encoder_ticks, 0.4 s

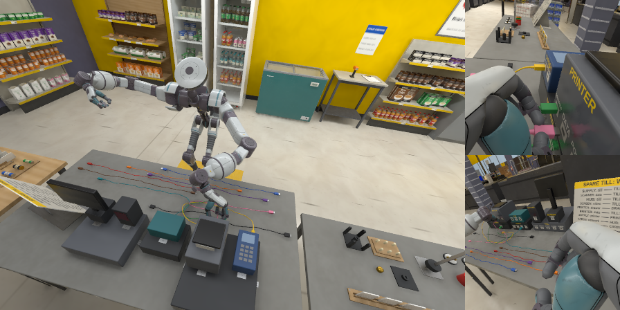R joints 132 109 -75 107 145 -80 5, 445 -520 344, -21 74 -65, 96 26 -1, 8, tips 24 38 133, 26 78 136, 9 55 93. L joints 110 41 -69 78 22 -96 138, 991 435 117, 62 12 -77, 15 -99 -3, 3, tips 24 -41 134, 27 -72 136, 9 -56 79. Torso joints 292. Base. Camera 1443 535 1013, -74 -10 -67, -20 98 9
3553,3290,1192,3260,3695,1141,2110,8,24,38,133,26,78,136,9,55,93,3295,2519,1262,2930,2302,954,3617,3,24,-41,134,27,-72,136,9,-56,79,292,0,0,2048

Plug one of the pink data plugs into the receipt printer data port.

3553,3289,1191,3260,3694,1141,2110,8,24,38,133,26,78,136,9,55,93,3297,2504,1266,2900,2300,966,3611,0,27,-66,120,32,-48,121,9,-56,79,292,0,0,2048
